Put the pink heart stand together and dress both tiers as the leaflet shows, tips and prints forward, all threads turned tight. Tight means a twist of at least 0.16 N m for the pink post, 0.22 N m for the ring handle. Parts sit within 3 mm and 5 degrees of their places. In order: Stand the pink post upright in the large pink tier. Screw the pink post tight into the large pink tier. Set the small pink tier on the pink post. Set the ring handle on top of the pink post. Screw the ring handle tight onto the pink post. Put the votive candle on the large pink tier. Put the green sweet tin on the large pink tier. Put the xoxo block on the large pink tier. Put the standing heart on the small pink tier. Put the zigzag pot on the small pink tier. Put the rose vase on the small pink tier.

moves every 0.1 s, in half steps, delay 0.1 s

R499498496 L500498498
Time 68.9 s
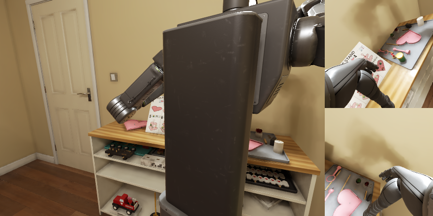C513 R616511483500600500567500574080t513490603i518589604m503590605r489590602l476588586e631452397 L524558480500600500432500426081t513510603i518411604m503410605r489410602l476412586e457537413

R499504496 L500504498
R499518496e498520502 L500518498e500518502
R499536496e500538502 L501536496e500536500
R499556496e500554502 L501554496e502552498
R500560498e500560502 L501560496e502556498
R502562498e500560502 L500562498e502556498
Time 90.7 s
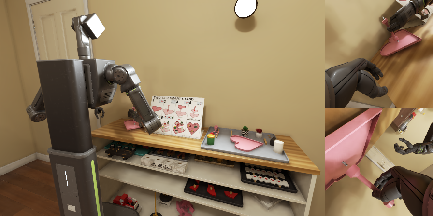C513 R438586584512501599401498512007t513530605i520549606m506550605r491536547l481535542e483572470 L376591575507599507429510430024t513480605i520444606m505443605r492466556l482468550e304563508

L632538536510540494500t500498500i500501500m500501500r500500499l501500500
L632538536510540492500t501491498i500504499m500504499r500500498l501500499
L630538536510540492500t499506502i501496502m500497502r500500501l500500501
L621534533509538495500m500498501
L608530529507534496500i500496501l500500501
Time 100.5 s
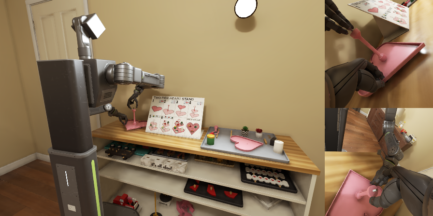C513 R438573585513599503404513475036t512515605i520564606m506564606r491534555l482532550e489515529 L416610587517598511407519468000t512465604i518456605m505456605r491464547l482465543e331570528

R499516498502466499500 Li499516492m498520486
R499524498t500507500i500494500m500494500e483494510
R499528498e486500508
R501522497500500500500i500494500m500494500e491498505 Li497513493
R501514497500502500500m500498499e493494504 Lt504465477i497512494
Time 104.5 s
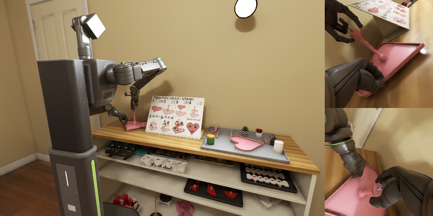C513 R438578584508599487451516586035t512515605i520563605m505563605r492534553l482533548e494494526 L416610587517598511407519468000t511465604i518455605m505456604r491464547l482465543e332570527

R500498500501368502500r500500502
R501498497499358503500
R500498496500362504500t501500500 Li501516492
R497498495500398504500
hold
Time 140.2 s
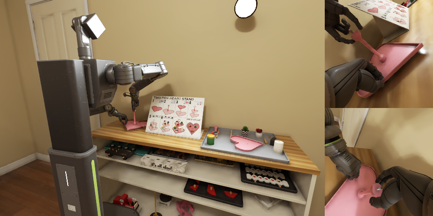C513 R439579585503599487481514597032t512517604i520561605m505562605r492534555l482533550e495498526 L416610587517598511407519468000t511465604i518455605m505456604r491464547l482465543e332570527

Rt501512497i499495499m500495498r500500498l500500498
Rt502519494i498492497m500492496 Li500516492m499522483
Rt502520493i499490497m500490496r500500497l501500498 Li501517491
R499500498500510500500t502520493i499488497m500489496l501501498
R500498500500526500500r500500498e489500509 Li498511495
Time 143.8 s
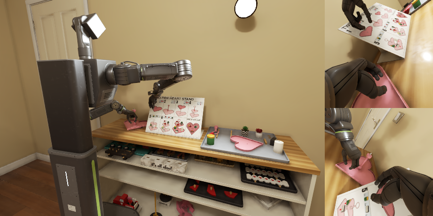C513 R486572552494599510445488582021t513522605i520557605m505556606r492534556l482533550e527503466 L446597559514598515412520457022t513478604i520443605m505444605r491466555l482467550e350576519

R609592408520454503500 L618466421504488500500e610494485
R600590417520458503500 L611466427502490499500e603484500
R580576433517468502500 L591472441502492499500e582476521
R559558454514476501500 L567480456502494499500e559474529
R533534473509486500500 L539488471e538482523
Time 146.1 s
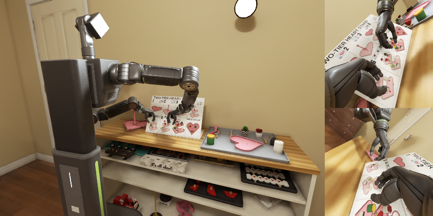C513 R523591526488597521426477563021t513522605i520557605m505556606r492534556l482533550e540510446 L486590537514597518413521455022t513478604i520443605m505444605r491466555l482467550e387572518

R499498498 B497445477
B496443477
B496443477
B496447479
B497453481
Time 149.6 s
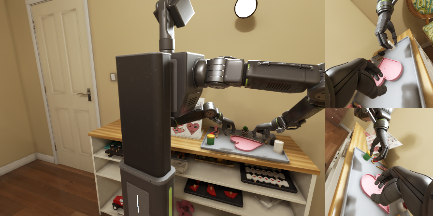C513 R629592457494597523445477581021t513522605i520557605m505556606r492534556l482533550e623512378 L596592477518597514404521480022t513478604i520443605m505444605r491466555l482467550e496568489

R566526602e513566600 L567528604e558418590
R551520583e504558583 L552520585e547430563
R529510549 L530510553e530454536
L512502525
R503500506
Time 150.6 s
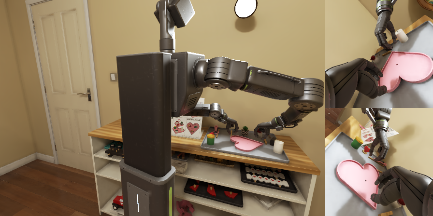C513 R641597475494597523446477581021t513522605i520557605m505556606r492534556l482533550e625522393 L608597494518597514404521480022t513478604i520443605m505444605r491466555l482467550e505555501

R501564501t500502500i500498500m500497500r500500499l500500499e484558529 L503558500t500500501i500499500m500501499e523484496
R500566500t500506498i500497499m500496498e481562529 L501560501t501490497i500505498m500505498r500500499e520486497
R499556499t501517494i499492498m500492497r500500498l500500498e482552525 L499550501t500499500i500501500m501500500r500500501e514488497
R497542497t500501500i500499500m500499500r500500501l500500501e485540519 L494538500e510492498
R497524497t501509497i499495499m500495499r500500499l500500499 L494522500m500498501r500500501
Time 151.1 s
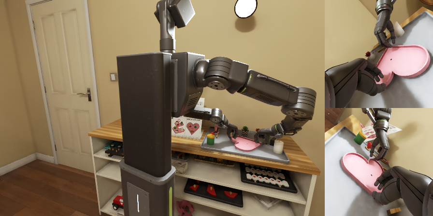C513 R642609475492597525446475580000t514537601i519549604m505548603r492534554l482533549e622533398 L609608494515598515404518479012t513472604i520448605m506448605r491466556l482467550e508553501

R496512499t499488504i501504501m500505502r500500501l500500501 Lt500502500
Rt499484505i501503501r500500501
Rt500484506i501501502m500500502 L500504500t500496500i500504500m500503500
Rt500493502i500498501m500497501 Lt500495500i500506500m500505500
Ri500495500m500495500 Lt500495500i500506500m500505500
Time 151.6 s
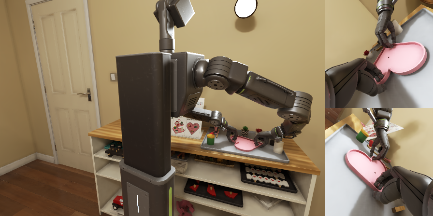C513 R642611475493597525446475580010t513529604i520552606m505551605r492534555l482533550e621534398 L609609494515598515404518479012t513472605i520448606m505448605r491466556l482467550e508553501

Ri500493500m500494500 Lt500494500i500508499m500505500
Rt500497501m500495500 Lt500495500i500509499m500505500
Ri500493500m500495500 Lt500495500m500505500
Rt501514496i498492496m500494496r500500499 Lt500492497i498507497m500503498
Rt503528487i496486492m499488491r500500497l501500498 Lt502478489i496512494m499510494r500500498l500500499
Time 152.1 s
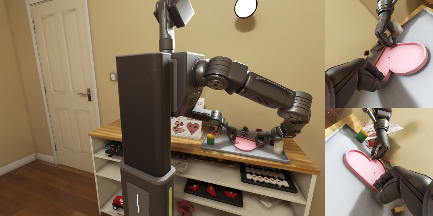C513 R642610475493597525446475580005t513527604i521545606m505545606r492534556l482533550e621534399 L609609494516598515404519479000t513467605i521454607m505454606r491466556l482467550e508553501

Rt505536478i495482489m498483487 Lt505466478i495518490m499516489l500500498
Rt505530481 Lt506463476i495521489m499517489r500500497
Rt505530482i496481490m497482489r500500498l501500498 Ll501500498
Rr500500498 Lt506465477m499517489r500500498l501500498
Rm498482488r500500498l500500498 Lr500500498
Rr500500498l500500498 Lr500500498l500500498
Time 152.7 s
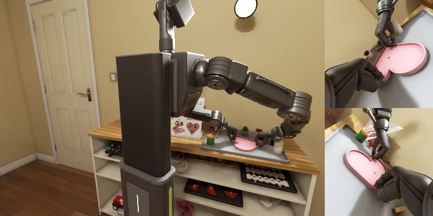C513 R642611475492597525446475580000t513535602i519544605m505544605r492533551l483533546e621534399 L609609494516598515404519479000t513465604i520455606m505456605r492466552l483467546e508553501

hold
Rr500500498l500500498 Lr500500498l500500498
hold
R494490497500504500500 L494492503500504500500
R487472496499508499500r500501499l500501499 L490472507500508500500r500499498l500499499
R473444497499516499500e508464439 L482446516500516500500
R453412500499526499500 L473416529499524501500
R437394506499532499500 L462398541499532501500
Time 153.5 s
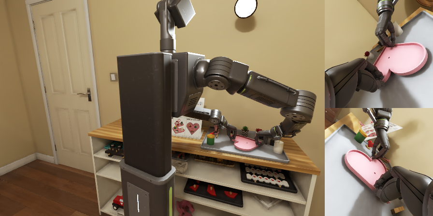C513 R640607475494597524450476583000t513535602i519544605m505544605r492534548l482534543e622529391 L608605496516598513403519484000t513464604i520455606m506456605r492466548l482466544e505550507

R427386514499536501500t504530482r499501499l500501499 L458390554499538501500
R423388521499538501500 L457392561497540500500e458410592
R424392525499538501500 L460396564497538500500m498517488r500499499l500499499
R422396528499536501500 L460398564497536500500
R420396530500536503500 L460400561497536500500
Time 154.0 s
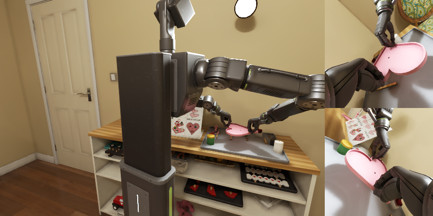C513 R626586478500597522472478594000t513535602i519544605m505544605r491535547l482535543e624515381 L601585506519598508402518508000t513464604i520455606m505456605r492465548l482465543e497534524

R418396530501536501500 L461400562497536500500
R418394532500538500500 L462398561497538500500
R418392535500540500500 L464396562497538500500
R418388538500542500500 L464394562499540499500
R418388541500542500500e516494559 L464392562499540499500
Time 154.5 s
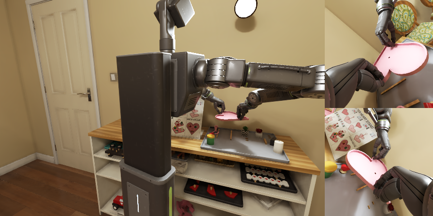C513 R611566484505598520496480598000t513535602i519544605m505544605r491535547l482535542e624511382 L594566518519598501407518531000t513465604i520455606m505456605r492465547l482465543e490521532

R415390541500540500500e518486583 L464392559499540499500
R415392541500540500500e519478603 L464394556497540500500
R415394541500538500500e513468624 L465396555497540500500
R421400538499536501500e507452630 L468402549497538500500
R432416532497530500500e498442616 L473416541500532500500t505465477i495519490r499499500
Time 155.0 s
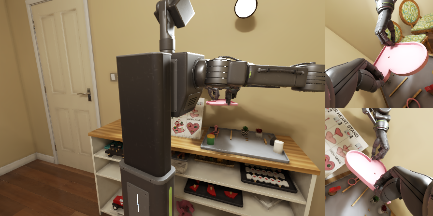C513 R593543493510598518525480595000t513535602i519544605m505544605r491535547l482535542e627506401 L587544531518598493420519557000t513465604i520455606m505456605r492465547l482465543e489515534

R447436524499524499500e493442595 L478434529500524500500
R468462514e493458557 L485458516500516500500
hold
R494492500
hold
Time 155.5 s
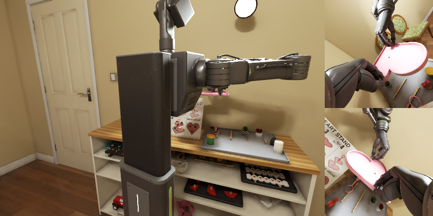C513 R587535497513598516535480592000t513535602i519544605m505544605r491535547l482535542e626498413 L584535534518598490427520565000t513465604i520455606m505456604r491464547l482465543e492510533

hold
hold
Ri496482491m499482488r500501499
R497498497
L496498496
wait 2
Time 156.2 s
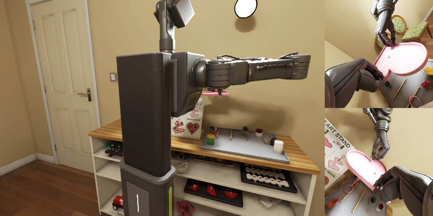C513 R587535497513598516535480592000t513535603i520543605m505543605r491536547l482535542e626498413 L584535534517598490427519565000t513465604i520455606m505456604r491464547l482465543e492510533

hold
B500501500
B499507501
B497518504
B495532507
L486496503501500499500 B493543509
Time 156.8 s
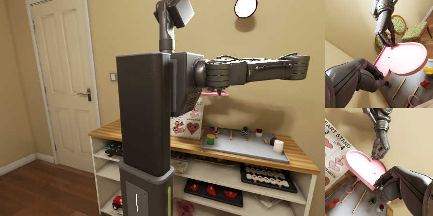C513 R584535498512598516534480592000t513534603i520543605m505543604r491536547l482535542e621498418 L581535536517598491426519565000t513465604i520455606m505456604r491464547l482465543e484510536

B492553511
B490560513
B489566514
B489568514
B489567514
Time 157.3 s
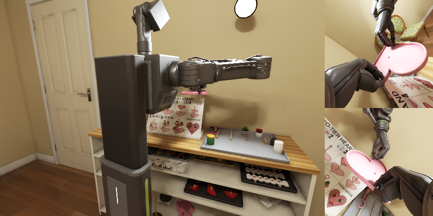C513 R552535515512598517530480593000t513534603i520543605m505543604r491536547l482535542e592498436 L547535553518598492423519561000t513465604i520455606m505456604r491464547l482465543e451510549

B490563514
B491558512
B492550510
B493540508
B495529507
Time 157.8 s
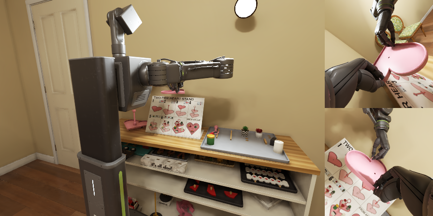C513 R520535531511598517526481595000t513534603i520543605m505543604r491536547l482535542e566498452 L513535568519598492421519558000t513465604i520455606m505456604r491464547l482465543e420510559

B498516504
B500508502
B500510502
B499522504
B498535507
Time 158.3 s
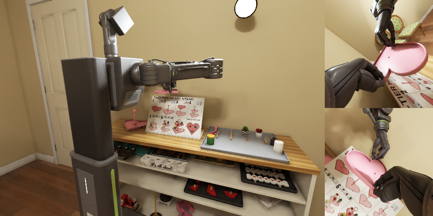C513 R513536534510598517525480595000t513534603i520543605m505543604r491536547l482535542e558498457 L506535571518598493420518557000t513465604i520455606m505456604r491464547l482465543e411510562

B498547510
R481494506499500498500 B497556512
B496563513
B496566514
B496567515
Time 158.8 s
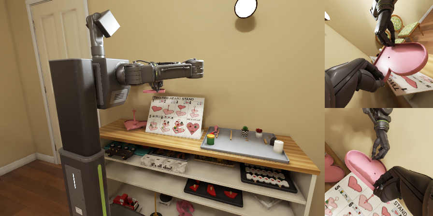C513 R484535549510598517521481596000t513534603i520543605m505543604r491536547l482535542e532498474 L475535586519598493418519554000t513465604i520455606m505456604r491464547l482465543e380510573

B497566514
B497563513
B497557512
B497548511
Li495518491m498518488 B498538509
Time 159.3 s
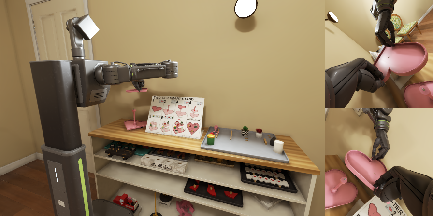C513 R447535567509598518516481597000t513534603i520543605m505543604r491536547l482535542e503498492 L437535603519598494415520550000t513465604i520455606m505456604r491464547l482465543e347510583

B499527506
B499514503
hold
hold
hold
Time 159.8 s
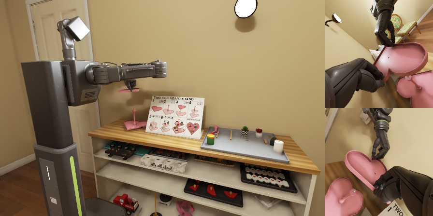C513 R440535569509598518515481597000t513534603i520543605m505543604r491536547l482535542e496498495 L429535606519598495415519549000t513465604i520455606m506456604r491464547l482465543e339510586

hold
hold
hold
hold
hold
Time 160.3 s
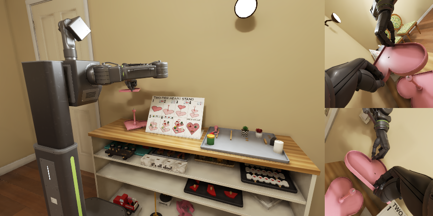C513 R440535569509598518515481597000t513534603i520543605m505543604r491536547l482535542e496498496 L429535606519598495415519549000t513465604i520455606m506456604r491464547l482465543e339510586

R500500497 L499500496
R500518497e500502500 L499518498501500502500
R500538500501498502500e503502493 L499536498
R503556500501498504500e505512489 L500554500502498503500
R504564499 L502562499502498503500
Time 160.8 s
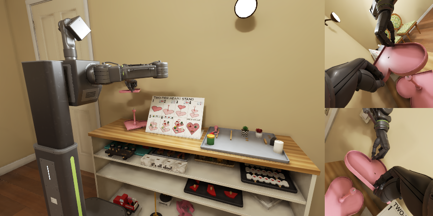C513 R440539569508598518515481597000t513534603i520543605m505543604r491536547l482535542e496499495 L429539606518598495415518549000t513465604i520455606m506456604r491464547l482465543e340512585

R504564499501498504500 L502562499501496504500
R504566499501498504500 L502564499501498504500
R503560500 L500558497e510520493
R502554499 L499554498
R499548498 L499548498
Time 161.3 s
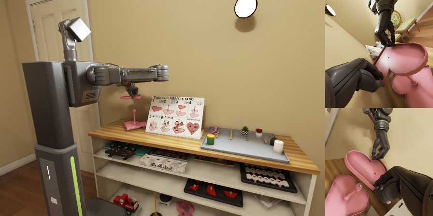C513 R442552570505598519514481597000t513534603i520543605m505543604r491536547l482535542e497505494 L430552606516599495413516548000t513465604i520455606m506456604r491464547l482465543e341518584

R498546497 L498546497
R498546497 L498544497
R499544498 L498544497
R497544500 L496544498
R496542498 L496542498
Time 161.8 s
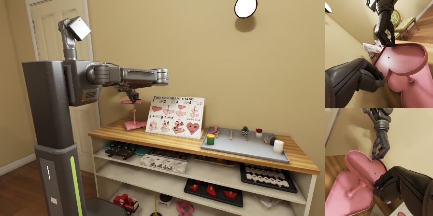C513 R442562570505598519514481597000t513534603i520543605m505543604r491536547l482535542e496511494 L430561606516599495413516548000t513465604i520455606m506456604r491464547l482465543e341522583

R496542498 L496542498
R498538497 L498538497
R499526498 L498526497
hold
hold
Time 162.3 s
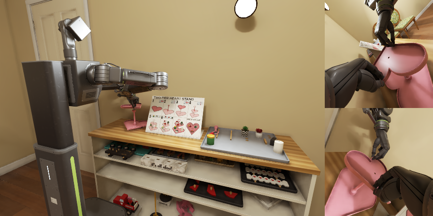C513 R442570570505598519514481597000t513534603i520543605m505543604r491536547l482535542e496515494 L430569606515599495413516548000t513465604i520455606m506456604r491464547l482465543e342526582

hold
R496498498
hold
L496500498
R497500500 L496502498501500502500
R497504500501500502500 L496506498
R497508500 L496508498
